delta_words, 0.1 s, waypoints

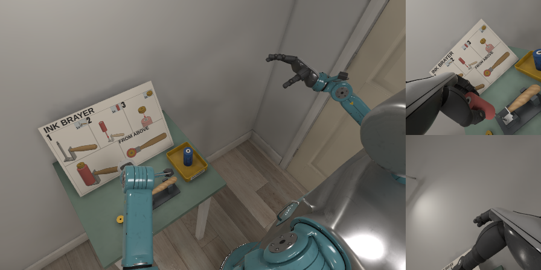R 280 558 695, -94 -4 -34, -32 -19 93, 96, tips 15 -12 123, 21 106 124, 4 106 125. L -175 780 394, -1 100 0, 60 0 -80, 30, tips 16 -23 124, 24 -68 125, 6 -69 125. Base. Camera 976, 5 80 60, 100 -6 0

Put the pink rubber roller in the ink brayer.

R up 1 L right 3 down 5 near 4 tipaway 0 close 14t500493499i500503499m500505499 B500501500
